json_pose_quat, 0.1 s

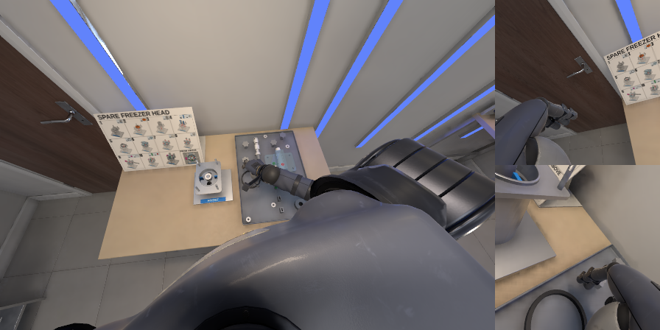R 386 -205 51, 2 1 -100, 100 6 2, 96, tips 15 -12 123, 24 106 124, 6 106 126, -10 40 66, -21 39 60. L 414 449 536, 0 0 -100, -100 0 0, 96, tips 15 12 123, 21 -106 124, 4 -106 125, -13 -107 122, -28 -104 102. Base. Head -29 62. Camera 106 -31 792, 41 -22 -89, -48 -88 0
{"right": {"position": [0.386, -0.205, 0.051], "rotation": [0.006, 0.685, 0.729, 0.010], "gripper": 0.096, "thumb": [0.015, -0.012, 0.123], "index": [0.024, 0.106, 0.124], "middle": [0.006, 0.106, 0.126], "ring": [-0.010, 0.040, 0.066], "little": [-0.021, 0.039, 0.060]}, "left": {"position": [0.414, 0.449, 0.536], "rotation": [0.000, 0.707, -0.707, 0.000], "gripper": 0.096, "thumb": [0.015, 0.012, 0.123], "index": [0.021, -0.106, 0.124], "middle": [0.004, -0.106, 0.125], "ring": [-0.013, -0.107, 0.122], "little": [-0.028, -0.104, 0.102]}, "base": [0.000, 0.000, 0.000], "head": [-0.503, 1.089]}

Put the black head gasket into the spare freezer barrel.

{"right": {"position": [0.386, -0.205, 0.039], "rotation": [0.008, 0.688, 0.726, 0.009], "index": [0.023, 0.106, 0.124]}, "left": {"position": [0.415, 0.449, 0.536]}}
